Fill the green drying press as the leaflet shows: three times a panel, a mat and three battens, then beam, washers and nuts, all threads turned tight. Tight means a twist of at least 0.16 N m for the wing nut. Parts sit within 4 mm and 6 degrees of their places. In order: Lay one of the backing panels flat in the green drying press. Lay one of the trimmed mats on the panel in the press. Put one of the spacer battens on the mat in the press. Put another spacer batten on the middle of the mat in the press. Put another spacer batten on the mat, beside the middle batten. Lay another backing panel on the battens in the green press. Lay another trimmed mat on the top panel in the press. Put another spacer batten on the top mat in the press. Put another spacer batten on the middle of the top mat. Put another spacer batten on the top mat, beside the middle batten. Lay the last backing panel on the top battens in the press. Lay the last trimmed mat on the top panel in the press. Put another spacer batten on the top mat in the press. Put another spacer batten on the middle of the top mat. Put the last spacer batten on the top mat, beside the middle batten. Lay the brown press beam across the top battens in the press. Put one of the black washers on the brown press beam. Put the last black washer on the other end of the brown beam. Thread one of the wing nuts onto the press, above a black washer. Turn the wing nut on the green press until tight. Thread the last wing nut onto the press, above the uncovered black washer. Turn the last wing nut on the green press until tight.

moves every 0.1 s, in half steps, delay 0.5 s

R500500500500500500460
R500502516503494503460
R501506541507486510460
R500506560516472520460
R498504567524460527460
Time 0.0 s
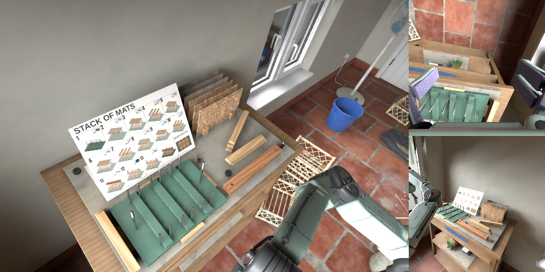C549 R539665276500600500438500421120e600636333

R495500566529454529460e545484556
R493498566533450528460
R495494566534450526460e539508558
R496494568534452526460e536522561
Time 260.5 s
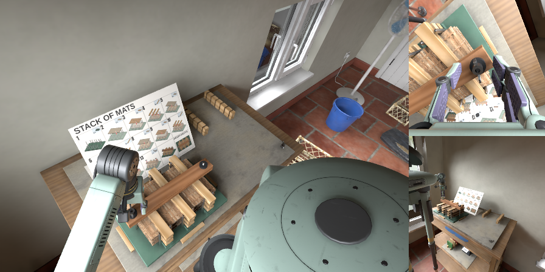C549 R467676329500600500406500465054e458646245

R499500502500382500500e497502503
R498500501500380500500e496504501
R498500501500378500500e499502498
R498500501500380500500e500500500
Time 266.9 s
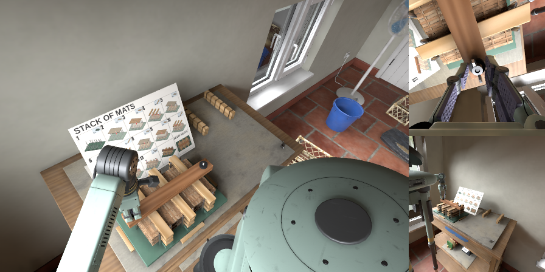C549 R467676330500600500540500408036e460643244

R575504562502490499500
R593508572502486501500e488460576
R598506575502484501500e468484602
R598504575502482499500e461498621
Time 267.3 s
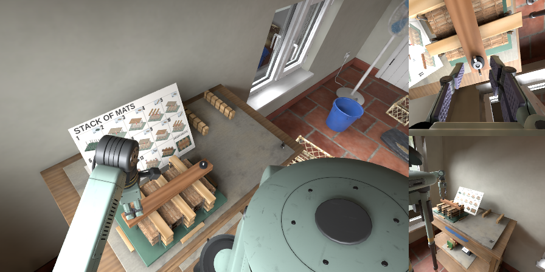C549 R470667333501600500541500409044e460638248

R597502573502482499500e470502633
R601502574502482501500e482502644
R599502574502482501500e496504649
R599504574502482501500e509504651
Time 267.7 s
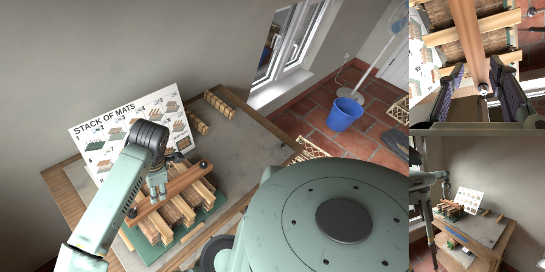C549 R488668346500600501549501413044e457630264

R599506572502482501500e524506645
R599508572502482499500e537510641
R598512570500482500500e551508631
R599518572500482500500e561516628
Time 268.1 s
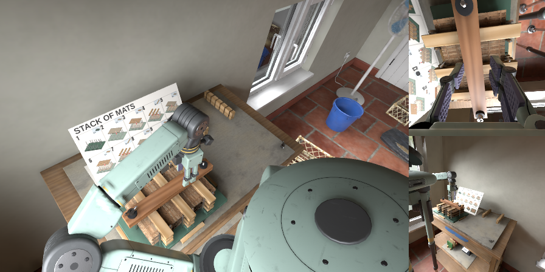C549 R509668362498600502560503420044e453630295

R599520572500484500500e569514616
R599526572500484500500e575514606
R596530569498484501500e580524600
R596536569498486499500e583526589
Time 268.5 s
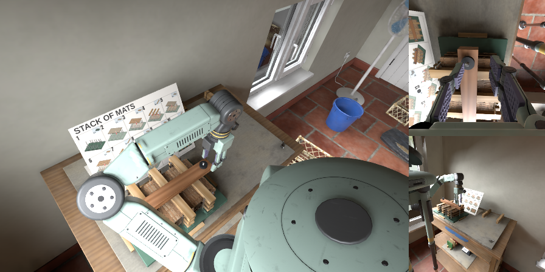C549 R530670378497600501570503429044e461631326

R598540568498486499500e587520575
R597544566498486499500
R597546564497486497500
R595548565497484497500
